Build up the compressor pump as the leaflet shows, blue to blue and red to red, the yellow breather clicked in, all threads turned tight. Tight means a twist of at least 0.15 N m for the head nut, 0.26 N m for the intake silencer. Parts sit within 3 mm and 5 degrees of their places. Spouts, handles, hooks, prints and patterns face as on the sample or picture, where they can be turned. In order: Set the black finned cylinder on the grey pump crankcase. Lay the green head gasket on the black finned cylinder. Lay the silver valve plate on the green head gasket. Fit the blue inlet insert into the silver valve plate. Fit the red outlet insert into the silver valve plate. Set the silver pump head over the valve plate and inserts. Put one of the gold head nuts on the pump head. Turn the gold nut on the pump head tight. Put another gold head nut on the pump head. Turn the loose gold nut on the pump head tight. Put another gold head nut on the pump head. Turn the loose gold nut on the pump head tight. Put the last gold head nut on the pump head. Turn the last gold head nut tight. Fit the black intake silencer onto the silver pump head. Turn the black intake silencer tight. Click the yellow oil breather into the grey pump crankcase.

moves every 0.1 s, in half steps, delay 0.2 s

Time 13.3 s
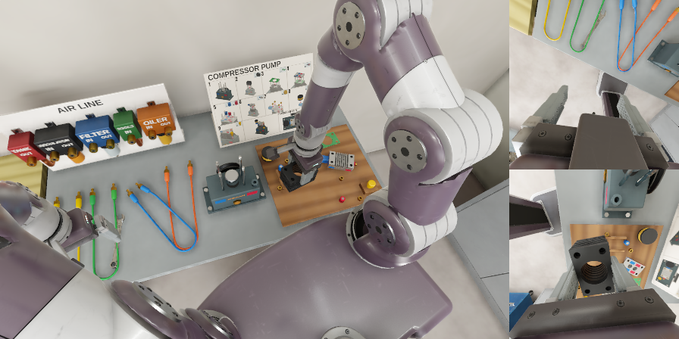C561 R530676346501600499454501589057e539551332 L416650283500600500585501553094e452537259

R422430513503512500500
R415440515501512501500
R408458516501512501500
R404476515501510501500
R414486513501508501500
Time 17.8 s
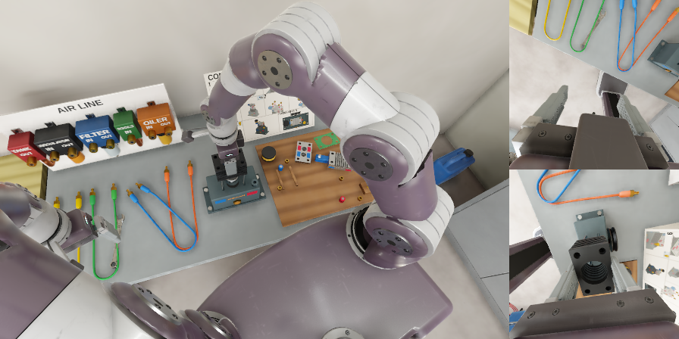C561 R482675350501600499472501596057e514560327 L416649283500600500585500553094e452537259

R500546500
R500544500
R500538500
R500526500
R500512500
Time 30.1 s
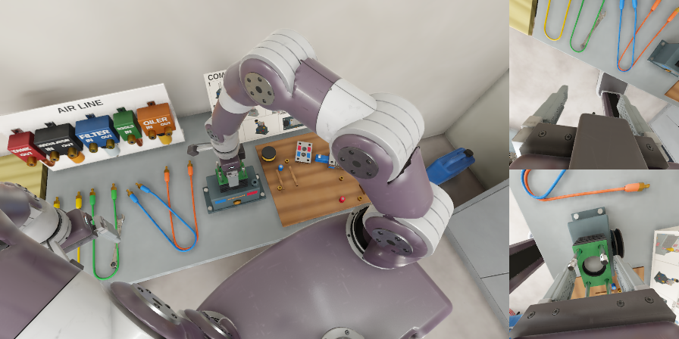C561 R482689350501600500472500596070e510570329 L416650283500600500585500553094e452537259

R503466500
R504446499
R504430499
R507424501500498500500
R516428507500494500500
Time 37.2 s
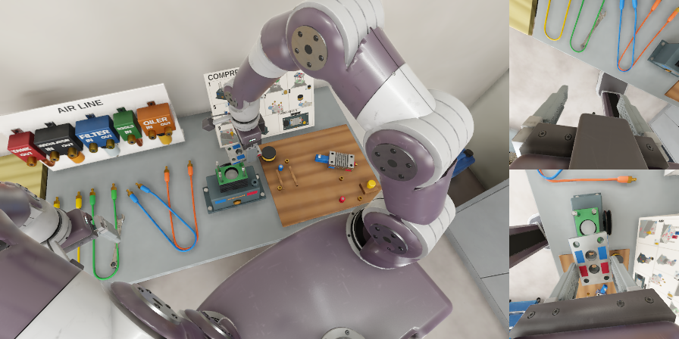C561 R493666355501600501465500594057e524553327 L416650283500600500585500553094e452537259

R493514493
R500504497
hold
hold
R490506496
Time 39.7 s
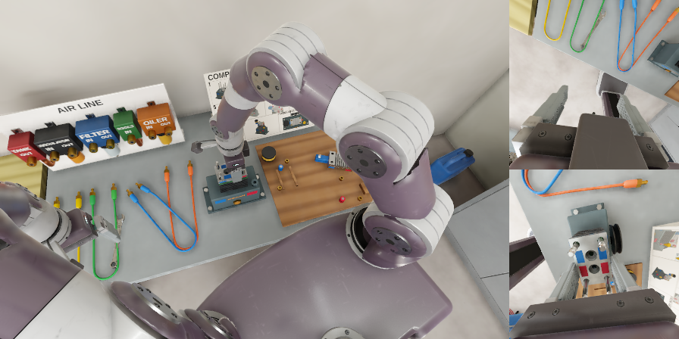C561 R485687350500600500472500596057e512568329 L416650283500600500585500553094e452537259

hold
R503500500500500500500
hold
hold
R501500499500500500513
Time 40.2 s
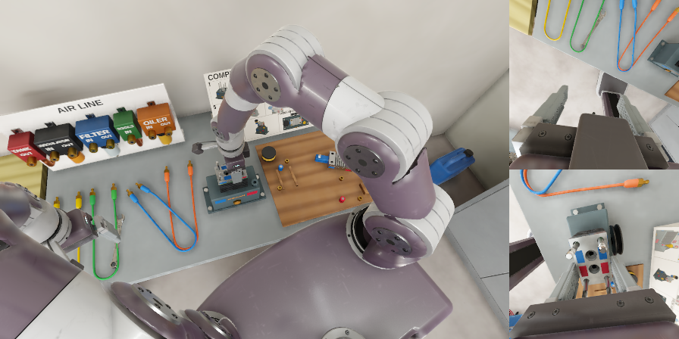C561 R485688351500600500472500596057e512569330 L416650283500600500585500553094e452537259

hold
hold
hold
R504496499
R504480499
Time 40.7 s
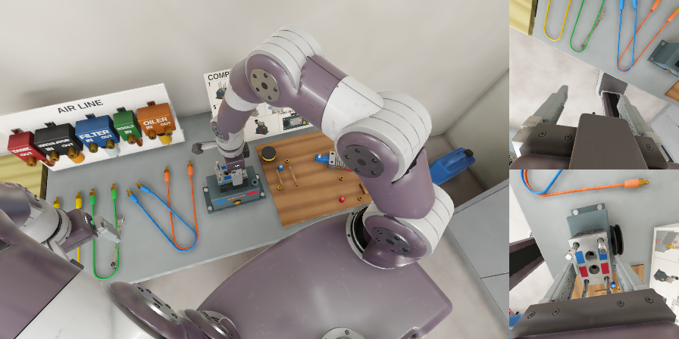C561 R485688350500600500471500596070e512569330 L416650283500600500585500553094e452537259

R503460500
R503442500
R503430500
R509428503
R517436508500500497463
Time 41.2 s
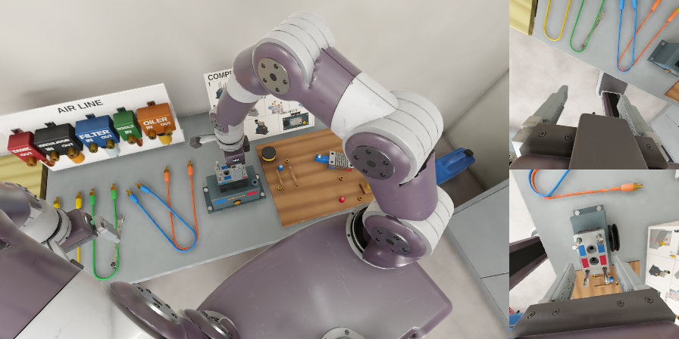C561 R485678350500600500471500596070e514563328 L416650283500600500585500553094e452537259

R535458518
R554484531500500500500
R565516539
R568542539
R565562536
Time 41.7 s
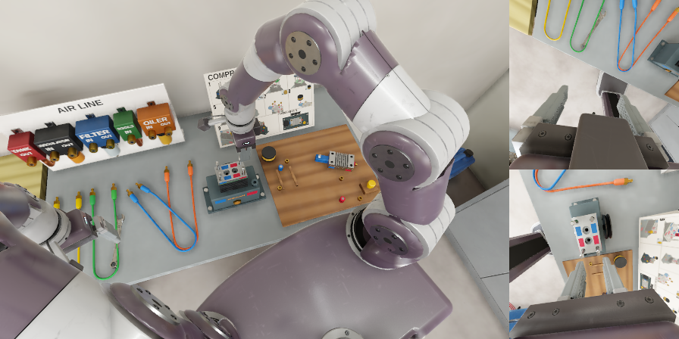C561 R494668356500600500471500596033e523554326 L415650283500600500585500553094e452537259

R562570536
R560572534
R560574534500500500500e513554558 Le501500499
R560576534
R558574535
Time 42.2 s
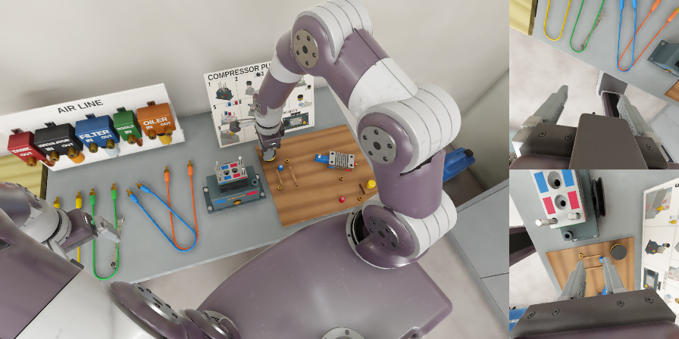C561 R510685366500600499472501596033e528564339 L416650283500600500585500553094e452537259

R554572531
R544568524
R527554513
R511538506
R503520500
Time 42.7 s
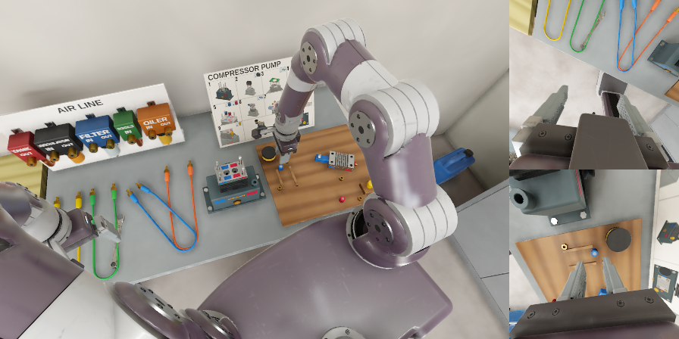C561 R524705374500600499472501596033e534580353 L416649283499600500585500553094e452537259

hold
hold
hold
R503520497
R501540496
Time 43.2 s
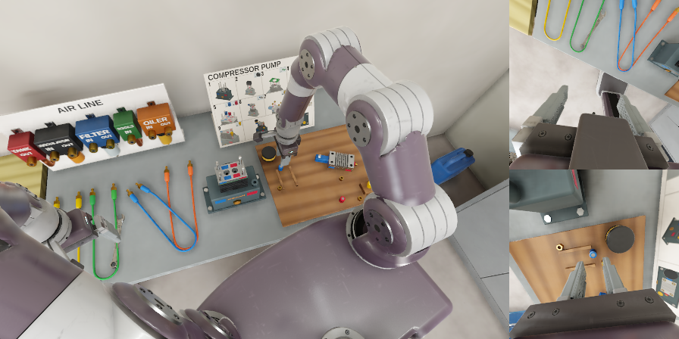C561 R524708375500600500472500596033e534585354 L416650283500600500585500553094e452537259

R500548497
R501544499
R501538499
R501530499
R501516499
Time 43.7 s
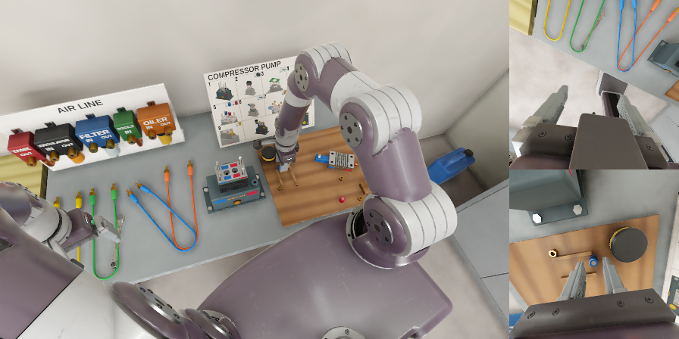C561 R524719375500600499472501596033e533594356 L416650283500600500585500553094e452537259

hold
hold
R501498499501500501467
hold
hold
hold
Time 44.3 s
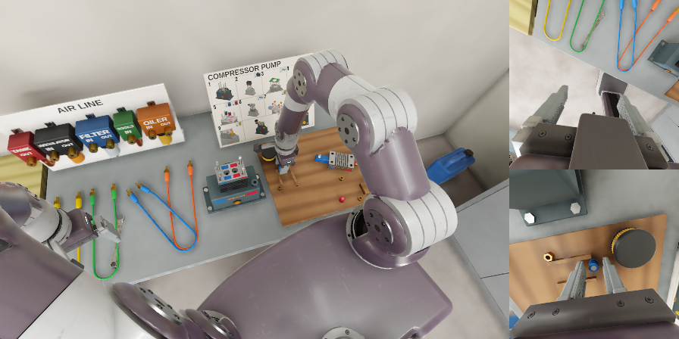C561 R525722374500600500472500596033e533598357 L416650283500600500585500553094e452537259

hold
hold
R501476499
R500454497
R496438496
R489428492
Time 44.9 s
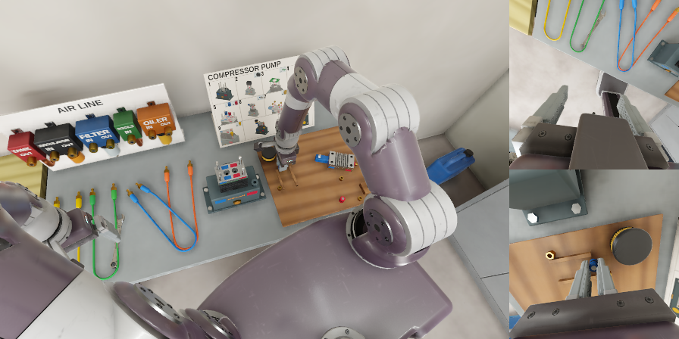C561 R525719374500600501472499596015e533596356 L416650283500600500585500553094e452537259

R474418483499500499500
R460412475
R450408471
R447408468
R446406466
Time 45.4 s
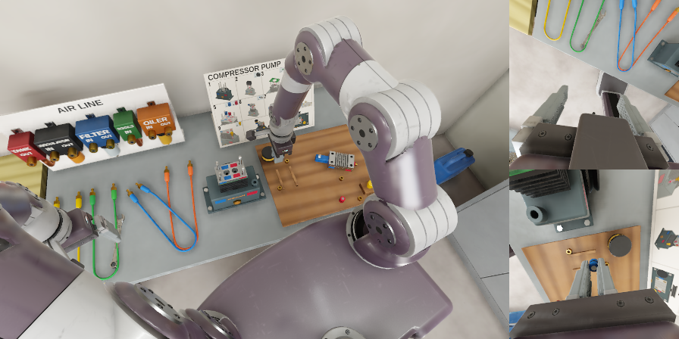C561 R518698370500600501472499596015e531577350 L416650283500600500585500553094e452537259

R446408466
R443412466
R438420464500500500500
R425442457
R415464450
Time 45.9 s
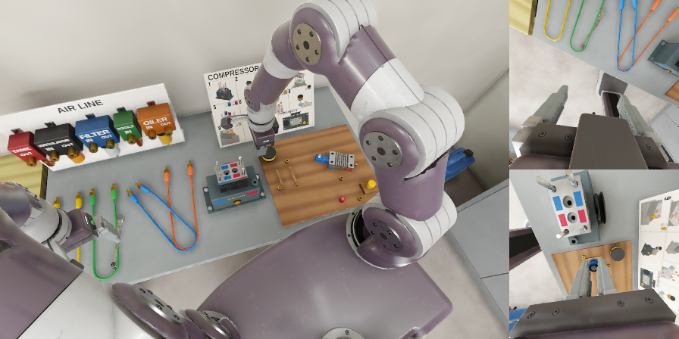C561 R502674362500600501472499596015e526558335 L416650283500600500585500553094e452537259

R418484452
R429498458
R452510472
R476520485
R491514494
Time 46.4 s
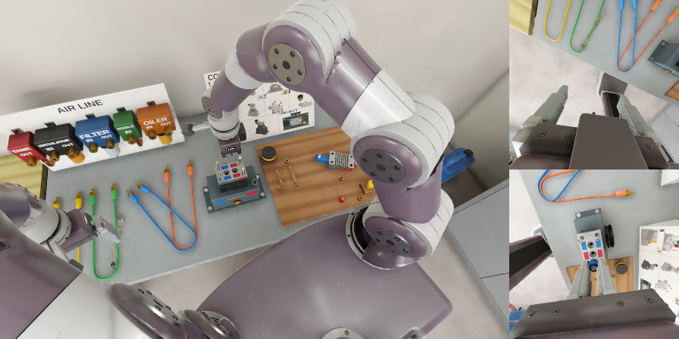C561 R482668350501600501471499596015e518555324 L415650283500600500585500553094e452537259

R500506497
hold
hold
R501508499
R500518497
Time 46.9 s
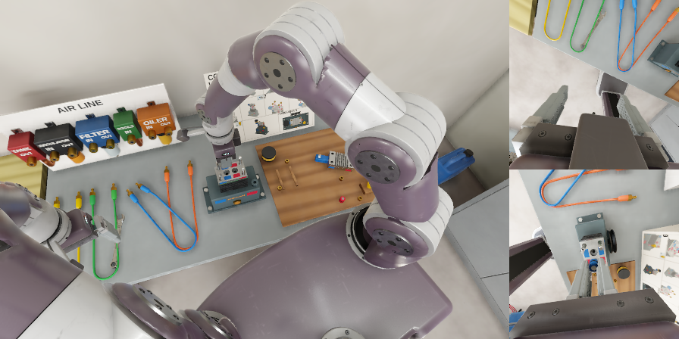C561 R480671349500600500472500596015e515558324 L416650283500600500585500553094e452537259

R501528499
R501534499
R503534500
R503532500
R501524499
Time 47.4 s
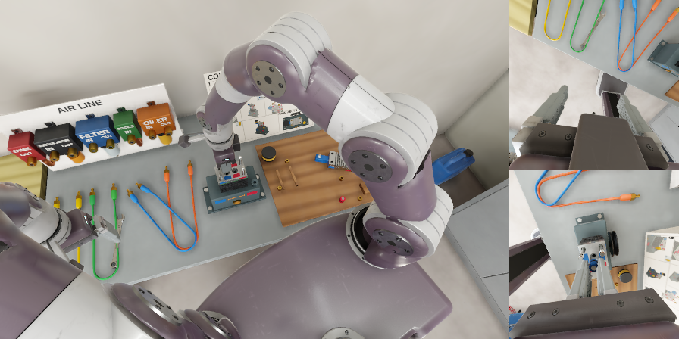C561 R479678349500600500472500596015e512562325 L416650283500600500585500553094e452537259

R501516499
R503512500
R503510500
R501510499
R501512499
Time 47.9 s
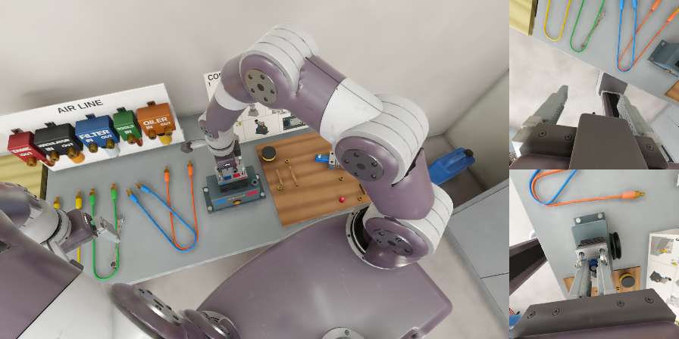C561 R480683349500600500472500596015e510567327 L416650283500600500585500553094e452537259

R501514499
R500504500
hold
hold
R501500499500500500510
hold
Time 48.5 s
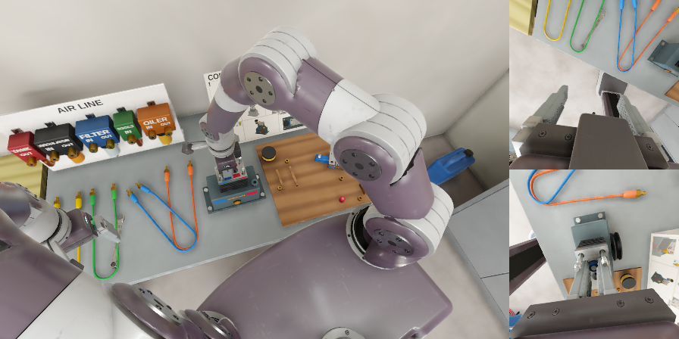C561 R480685349500600500472500596015e509568328 L416650283500600500585500553094e452537259

hold
hold
R504486499
R504468499
R504450499
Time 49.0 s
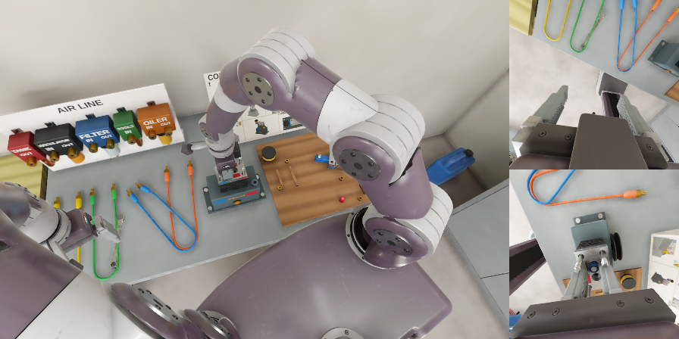C561 R479685349500600500472500596025e509568328 L415650283500600500585500553094e452537259

R507438499
R521442498500500500508
R548460497
R572480495
R590496494
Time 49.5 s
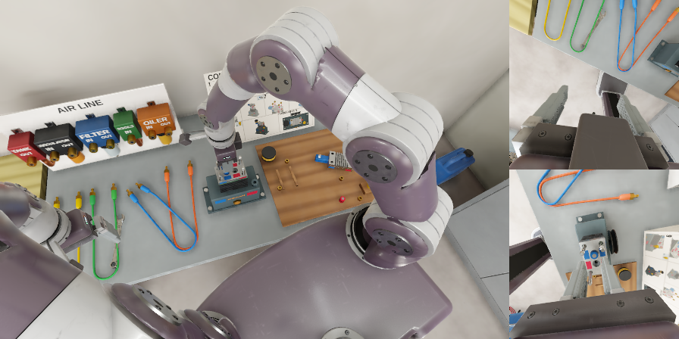C561 R481673348500600501471499596034e515559324 L415650283500600500585500553094e452537259

R600506492499500499500
R603514492
R600522492
R600530492
R599534494
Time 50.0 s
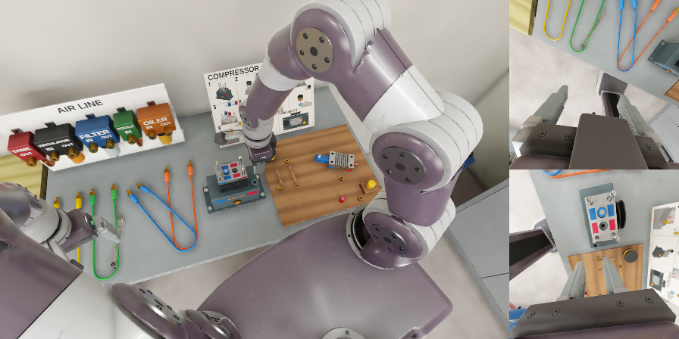C561 R505672347500600500472500596033e527552325 L416650283500600500585500553094e452537259

R600536492
R600534492500500500500
R600534492
R600534492e569530515 Le499500501
R599534494
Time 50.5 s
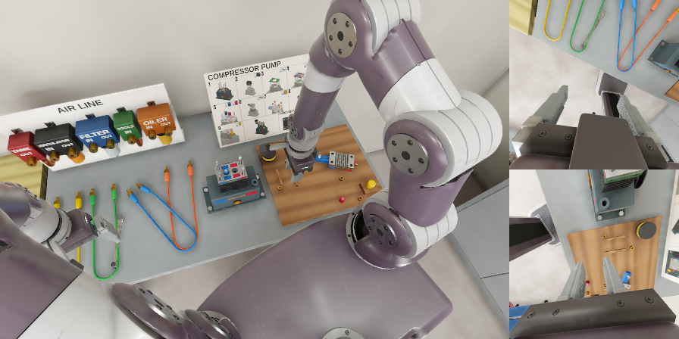C561 R531681346500600500472500596033e538555334 L416650283500600500585500553094e452537259

R600532495
R600530495
R598532495500500497500
R593536497
R578546498
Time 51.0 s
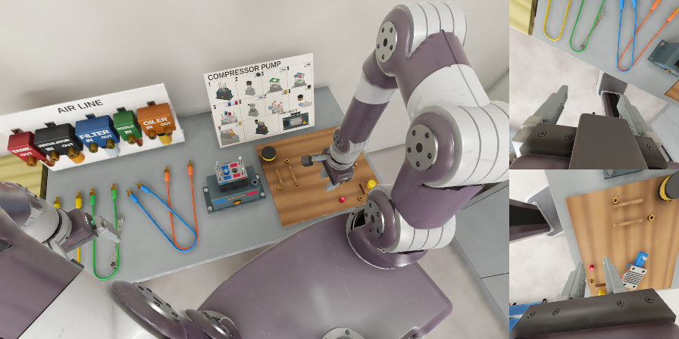C561 R558690344499600500472500596033e559564337 L416649283500600500585500553094e452537259

R555558498
R533556498
R514546500
R504528501
R500512500
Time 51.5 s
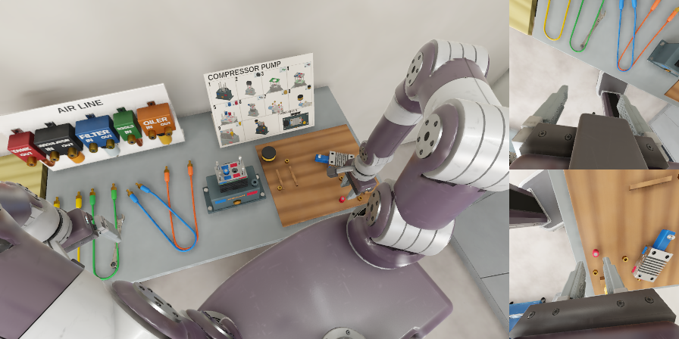C561 R575704343499600499472500596033e574577335 L416649283500600500585500553094e452537259

hold
R501498499
hold
R500510500
R500530503
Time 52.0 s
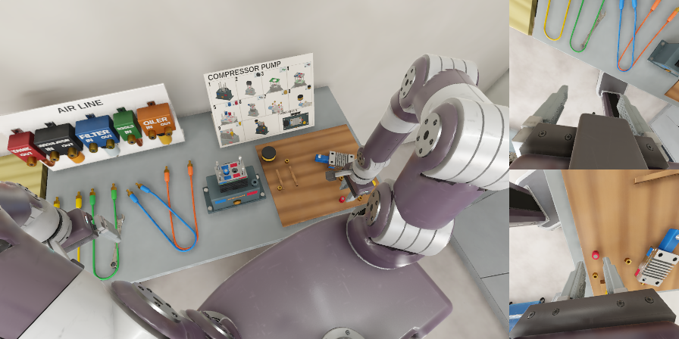C561 R575708343500600500472500596033e574582334 L416649283499600500585500553094e452537259

R500542503
R501544501
R501540501
R500534500
R500522497
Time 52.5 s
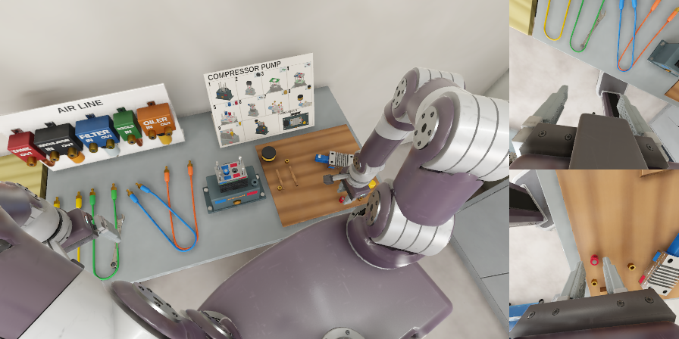C561 R575716344500600500472501596033e574590335 L416649283499600500585500553094e452537259

R501508499
hold
hold
R500500500501500501466
hold
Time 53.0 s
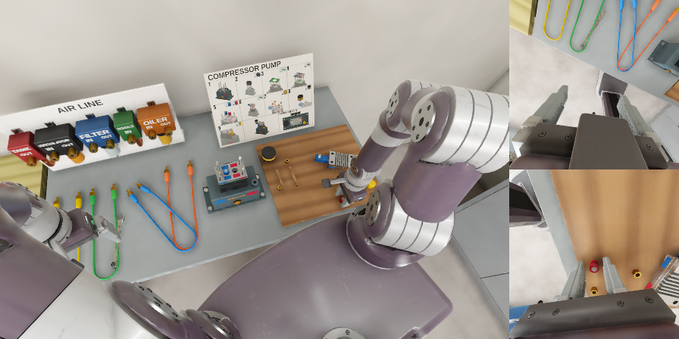C561 R575722344500600500472500596033e574595335 L416649283499600500585500553094e452537259

R500498497500500500500
hold
hold
hold
hold
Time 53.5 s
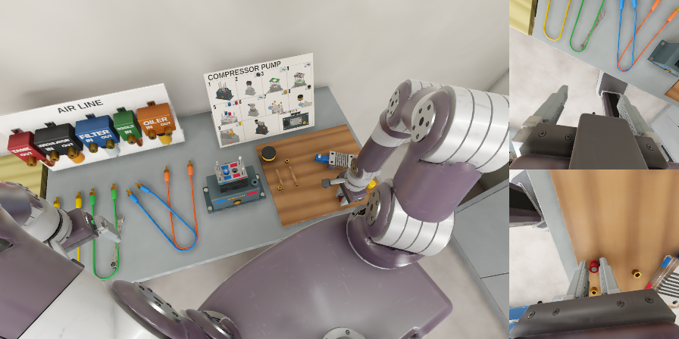C561 R575722344500600500472500596016e574595335 L416649283499600500585500553094e452537259

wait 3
R501480499
R499460499
R492444500
R480438500
R456438502
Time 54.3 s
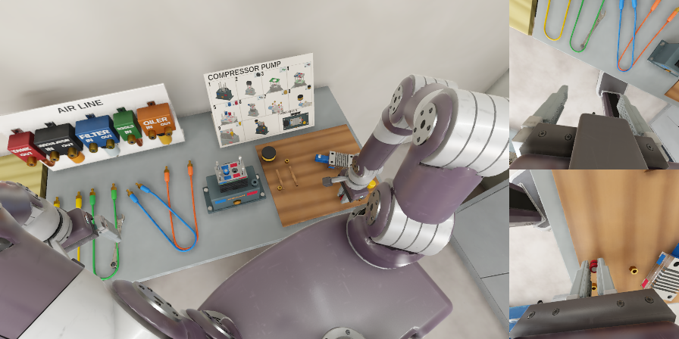C561 R575718344500600500472500596015e574591335 L416649283499600500585501553094e452537259

R432442503
R415446503
R410448503
R408450502
R408452502e424450523 Le501500499
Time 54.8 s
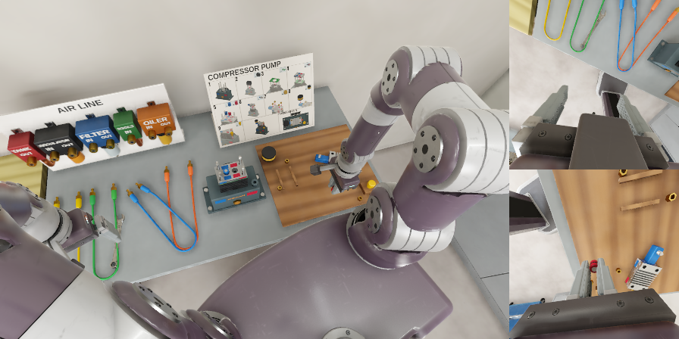C561 R562702345501600500472500596015e562575334 L416649283499600500585501553094e452537259

R408454502e421452526 Le503500497
R408454502e421454520 Le503502497
R408452502e432456498 Le503502497
R409452501
R408450502
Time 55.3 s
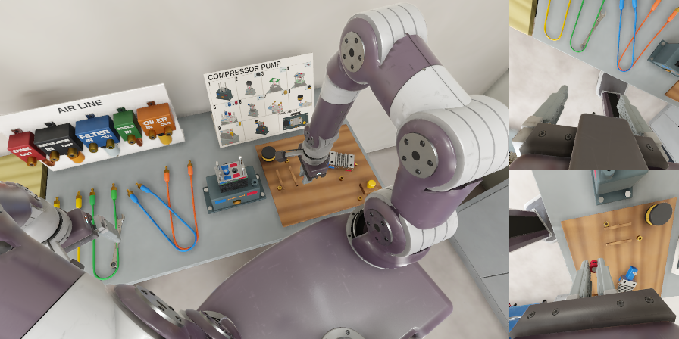C561 R537688347501600500472500596015e542562335 L416650283499600500585501553094e452537259

R407448503
R407448506
R408450508
R407456506500500500500
R407462506
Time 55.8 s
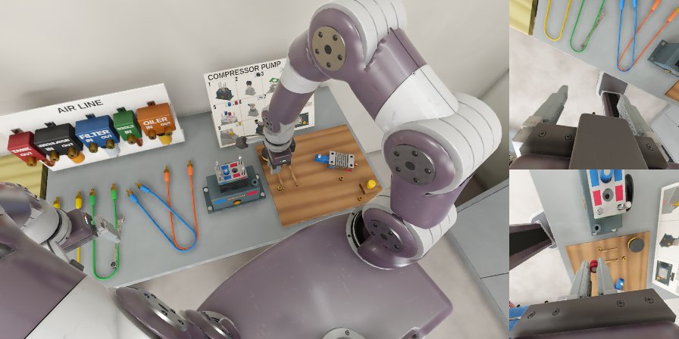C561 R512675348501600500471500596015e530553327 L416649283499600500585500553094e452537259

R417478505
R429492503
R452508503
R475518503
R492514500
